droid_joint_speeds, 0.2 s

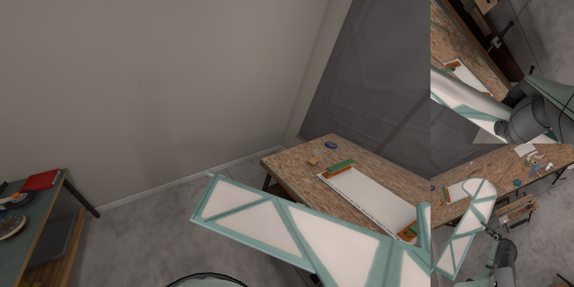R joints 115 -9 114 70 -77 114, 121 -481 1155, 65 -67 37, 30 -22 -93, 11, tips 19 47 147, 27 76 151, 4 77 152, -17 76 147. Torso joints 824. Base. Head -8 37. Camera 117 -14 1818, 79 -11 -61, -14 -99 0

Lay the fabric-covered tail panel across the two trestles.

[0.00, 0.00, 0.00, 0.00, 0.00, 0.00, 1.00, 0.000, 0.000, 0.000, 0.000, 0.000, 0.000, 0.000, 0.000, 0.000, 0.000, 0.000, 0.000, 0.000, 0.039, 0.000, -0.05, 0.00, 0.00]
